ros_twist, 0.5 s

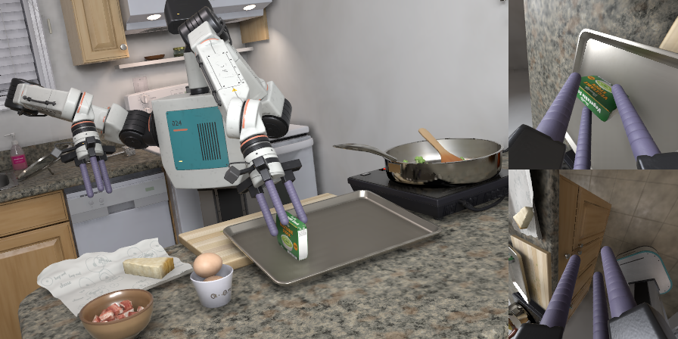R 506 -125 121, 32 30 -90, 28 -94 -22, 40. L 696 431 83, 41 39 -82, -17 -86 -49, 57. Camera 1677 731 424, -92 -33 -21, -31 94 -13

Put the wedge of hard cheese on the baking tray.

right_twist: {linear: {x: 0.000, y: -0.001, z: 0.000}, angular: {x: 0.00, y: 0.00, z: 0.00}}
right_gripper: {position: 0.040}
left_twist: {linear: {x: 0.006, y: -0.091, z: 0.077}, angular: {x: 0.02, y: 0.14, z: -0.38}}
left_gripper: {position: 0.063}
